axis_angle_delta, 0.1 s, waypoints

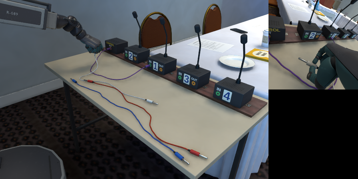R 611 237 76, 12 22 -97, 89 -46 0, 0, tips 18 36 105, 20 56 103, 7 32 71, -8 28 65, -17 31 56. Base. Camera 354 -1045 549, 32 81 -49, 93 -37 -1

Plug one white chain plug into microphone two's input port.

position: 1.0 -0.7 -0.3; rotation: -0.03 0.01 -1.00 5.8; gripper: 0.0; thumb: 0.2 1.8 -1.5; index: 0.3 -1.6 -1.2; middle: 0.0 0.0 -0.1; ring: 0.0 0.0 -0.1; little: 0.0 0.0 0.0
base: 0.0 0.0 0.0
